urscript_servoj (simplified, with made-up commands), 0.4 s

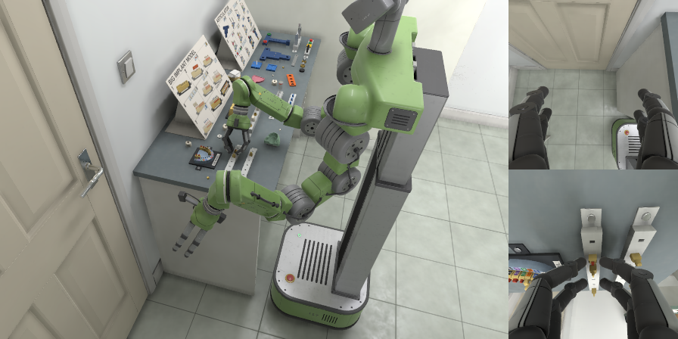R joints -4 -14 57 74 153 147 -41, 468 -42 43, -1 50 -87, -100 0 1, 18, tips 18 -17 147, 18 17 146, -18 17 146, -18 -17 147. L joints 47 -11 72 78 128 164 163, 443 459 180, 46 0 -89, 0 -100 0, 126, tips 18 74 147, 18 -74 147, -18 -74 147, -18 74 147. Torso joints 623. Base. Camera 134 1037 1085, 16 -68 -71, -97 -26 3
right: servoj([-0.0755, -0.2362, 1.0010, 1.2992, 2.6695, 2.5703, -0.7168])
right: rq_move(219)
right: set_thumb([0.018, -0.017, 0.147])
right: set_index([0.018, 0.017, 0.146])
right: set_middle([-0.018, 0.017, 0.146])
right: set_ring([-0.018, -0.017, 0.147])
left: servoj([0.8175, -0.1875, 1.2628, 1.3625, 2.2305, 2.8709, 2.8416])
left: rq_move(0)
left: set_thumb([0.018, 0.074, 0.147])
left: set_index([0.018, -0.074, 0.147])
left: set_middle([-0.018, -0.074, 0.147])
left: set_ring([-0.018, 0.074, 0.147])
set_torso([0.623])
set_base([0.000, 0.000, 0.0000])

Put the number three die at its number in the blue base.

right: servoj([-0.0762, -0.2347, 0.9908, 1.3033, 2.6773, 2.5583, -0.7091])
right: rq_move(222)
right: set_thumb([0.018, -0.014, 0.147])
right: set_index([0.018, 0.015, 0.146])
right: set_middle([-0.018, 0.015, 0.146])
right: set_ring([-0.018, -0.015, 0.147])
